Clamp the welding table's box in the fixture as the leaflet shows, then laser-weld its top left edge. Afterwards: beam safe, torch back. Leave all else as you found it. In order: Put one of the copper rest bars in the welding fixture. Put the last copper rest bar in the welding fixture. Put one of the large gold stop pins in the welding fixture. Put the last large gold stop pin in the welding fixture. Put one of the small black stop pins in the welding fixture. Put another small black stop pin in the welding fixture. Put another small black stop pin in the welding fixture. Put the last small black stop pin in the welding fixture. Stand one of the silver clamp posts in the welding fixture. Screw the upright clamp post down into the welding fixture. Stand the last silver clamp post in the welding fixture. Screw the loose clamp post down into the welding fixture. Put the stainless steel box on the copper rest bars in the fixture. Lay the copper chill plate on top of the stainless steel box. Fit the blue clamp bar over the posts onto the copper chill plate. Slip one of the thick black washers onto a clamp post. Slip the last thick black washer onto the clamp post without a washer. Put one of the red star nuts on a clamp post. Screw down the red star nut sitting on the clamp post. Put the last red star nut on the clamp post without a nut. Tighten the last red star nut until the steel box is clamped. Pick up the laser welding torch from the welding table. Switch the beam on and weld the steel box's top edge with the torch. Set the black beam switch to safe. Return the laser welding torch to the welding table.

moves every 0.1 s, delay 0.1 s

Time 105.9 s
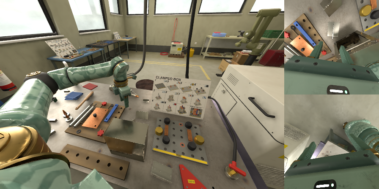C536 R624594203500600500415500448110e596517140 L472597354501600500554500416056e405548327 E533537

B491536487
B492532489
B493528491
B494522492
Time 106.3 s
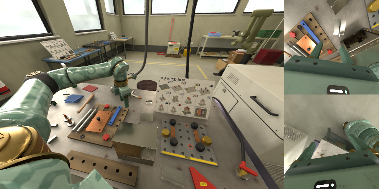C537 R625594203500600500415500448110e596517140 L472597354501600500554500416056e406548327 E533537

B496518494
B497512496
B498507497
hold
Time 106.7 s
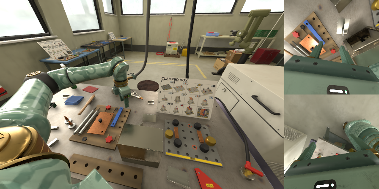C537 R625594203500600500415500448110e596516139 L472597354501600500554500416056e406548327 E533537

hold
hold
hold
hold
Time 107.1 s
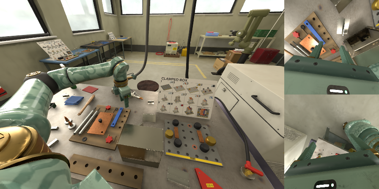C537 R624594203500600500415500448110e596516140 L472597354501600500554500416056e405548327 E533537

L485495501498494502473
L469492503497487505500
L453499508496483506500
L443510512495482506500
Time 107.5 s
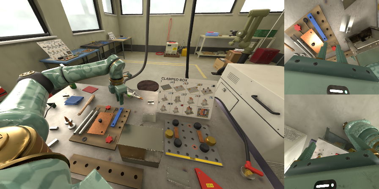C536 R624594203499600500415500448110e596517140 L461596356496600496566500425029e400547324 E533537

L441521514494483505500
L443528514495484505500
L446533515496486504500
L447536515496487504500
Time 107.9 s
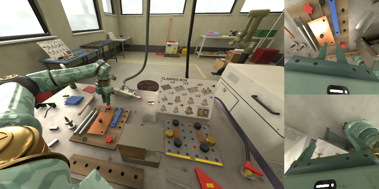C536 R624594203499600500415500448110e596517140 L437607362491599486582499443029e392548317 E533537

L448537512495487504500
L448538509495486504500
L449540502494484503500
L452540494494483503500
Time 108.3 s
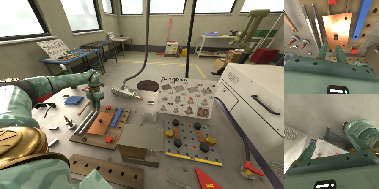C537 R625594203500600500415500448110e596516140 L415623366491597476592499461029e391550316 E533537

L462534487494483503500
L474525483494485503500
L486514487497491502500
L495505494499497500500
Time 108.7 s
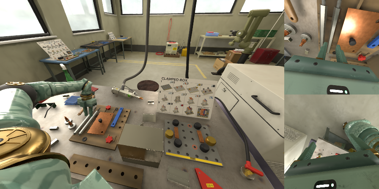C537 R625594203500600500415500448110e596516140 L403634360493594466598500481029e391552315 E533537

hold
L500499500500500500500
hold
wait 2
L500510499492500502500
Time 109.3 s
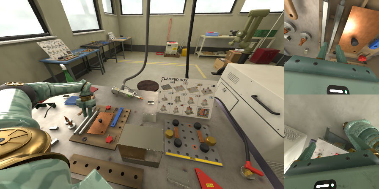C536 R625594203500600500415500448110e596517140 L403634360494594466598500481029e390552315 E533537

L499519497485500503500
L500522497483500503500
L499519497486500503500
L500518498492500502500
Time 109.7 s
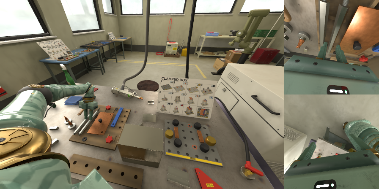C537 R624594203500600500415500448110e596516139 L403641359491585449598499482029e404562324 E533537

L500518499
L500512500
L500505500500501500500
hold
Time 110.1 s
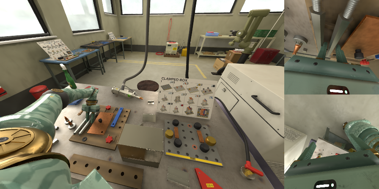C537 R625594203500600500415500448110e596516140 L403647359490583445598500482029e409567326 E533537

hold
L500499500500500500481
hold
L500500500
